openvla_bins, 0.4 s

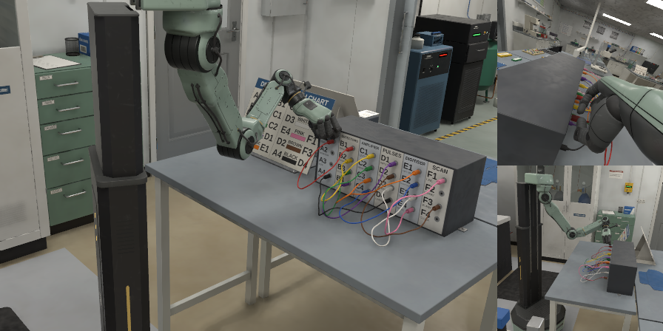R 277 -88 1975, 36 87 35, 57 10 -82, 0, tips 18 41 128, 27 67 131, 8 54 75, -13 52 67. Base. Camera 831, 4 -93 -37

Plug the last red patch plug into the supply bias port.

70 110 122 156 87 111 32 131 119 128 125 138 128 128 127 137 128 127 134 128 128 128
